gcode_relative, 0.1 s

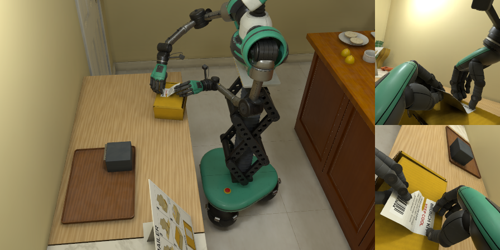R 467 -23 972, 1 0 -100, 36 93 0, 33, tips 16 22 125, 21 70 126, 4 69 125, -12 70 122, -27 73 109. L 387 0 987, 95 -3 -32, -24 -71 -66, 0, tips 14 -45 124, 21 -52 125, 4 -49 125, -13 -47 122, -27 -49 110. Base. Camera 470 1578 2126, -7 -75 -66, -100 8 0

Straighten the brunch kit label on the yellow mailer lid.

T1 G91 G1 X-0.5 Y0.1 Z-0.2 A-0.1 B0.0 C-0.4 S30.0
T2 G91 G1 X0.2 Y0.4 Z-0.2 A0.0 B0.0 C-0.2 S0.0
T2 M100 (thumb) -0.8 0.8 0.9
T2 M100 (index) 0.1 -1.5 1.5
